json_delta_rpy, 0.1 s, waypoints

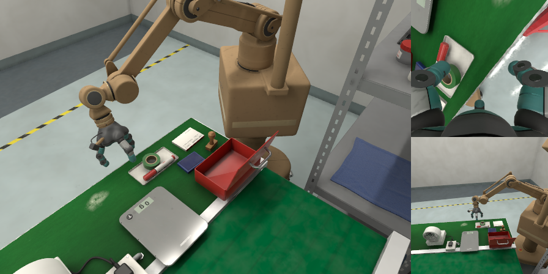R 560 423 46, -30 29 -91, 64 -64 -42, 105, tips 0 -63 120, 54 31 120, -54 31 120. Camera 322 1138 783, -5 -73 -68, -100 7 0

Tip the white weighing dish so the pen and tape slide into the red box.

{"arm": {"position": {"x": 0.9, "y": -1.3, "z": 0.2}, "rotation": {"roll": 0.0, "pitch": -0.1, "yaw": 0.1}, "thumb": {"thumb_x": 0.0, "thumb_y": -0.4, "thumb_z": -0.4}, "index": {"index_x": 0.3, "index_y": 0.3, "index_z": 0.0}, "middle": {"middle_x": -0.2, "middle_y": 0.2, "middle_z": 0.0}}}
